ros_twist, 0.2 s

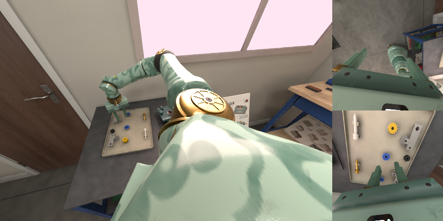R 450 -460 120, 0 1 -100, 62 79 1, 37. L 467 334 424, 1 0 -100, 0 -100 0, 110. Base. Head -74 42. Camera 67 -80 597, 20 -71 -67, -96 -27 0

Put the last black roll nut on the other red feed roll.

right_twist: {linear: {x: 0.136, y: 0.086, z: -0.034}, angular: {x: -0.04, y: -0.02, z: 1.66}}
right_gripper: {position: 0.037}
left_twist: {linear: {x: 0.000, y: 0.000, z: 0.000}, angular: {x: 0.00, y: 0.00, z: 0.00}}
left_gripper: {position: 0.110}
cmd_vel: {linear: {x: 0.000, y: 0.000}, angular: {z: 0.00}}
head: {pan: 0.00, tilt: 0.00}
